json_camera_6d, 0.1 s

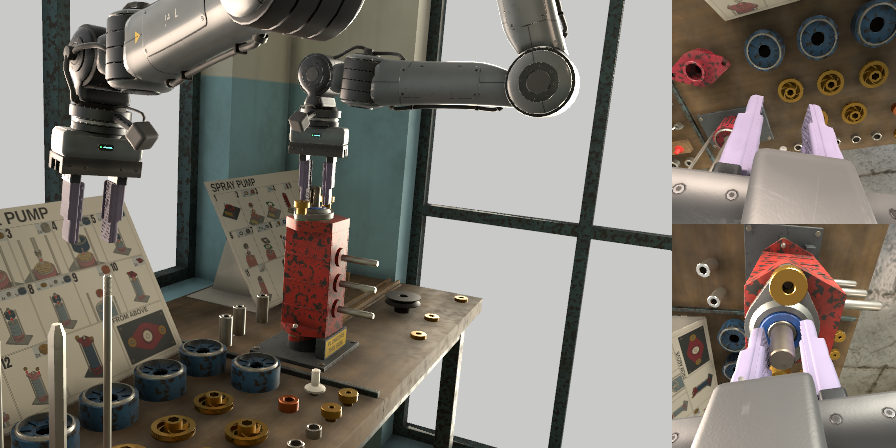R -35 -49 1146, -6 98 18, 98 10 -18, 29. L -302 9 798, -15 97 17, 76 0 66, 36. Base. Camera 452, 7 -98 -18
{"right": {"position": [-0.035, -0.049, 1.146], "rotation": [0.191, -0.164, 0.968, 0.980, 0.095, -0.177], "gripper": 0.029}, "left": {"position": [-0.302, 0.009, 0.798], "rotation": [-0.637, -0.233, 0.735, 0.755, 0.003, 0.656], "gripper": 0.036}, "base": [0.000, 0.000, 0.000]}

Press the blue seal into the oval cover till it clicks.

{"right": {"position": [-0.030, -0.083, 1.145], "rotation": [0.212, -0.162, 0.964, 0.975, 0.100, -0.198], "gripper": 0.029}, "left": {"position": [-0.302, 0.009, 0.798], "rotation": [-0.637, -0.233, 0.735, 0.755, 0.003, 0.655], "gripper": 0.036}, "base": [0.000, 0.000, 0.000]}
